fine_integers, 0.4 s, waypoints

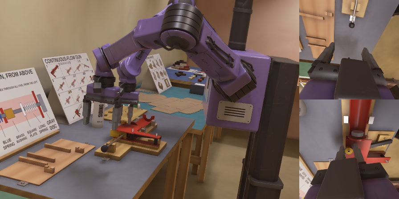R 427 -98 79, -2 0 -100, -100 -2 2, 30. L 461 210 145, -1 -1 -100, -98 19 0, 87. Base. Camera 228 1367 492, 7 -98 -21, -99 -10 12
42720,-9786,7885,22344,-21841,-178,2958,46059,21029,14538,19971,-24115,72,8735,0,0,0

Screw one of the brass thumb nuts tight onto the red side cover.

42720,-9786,7885,30158,-8552,-269,2937,46157,21097,14604,19956,-24105,101,8735,15,0,11
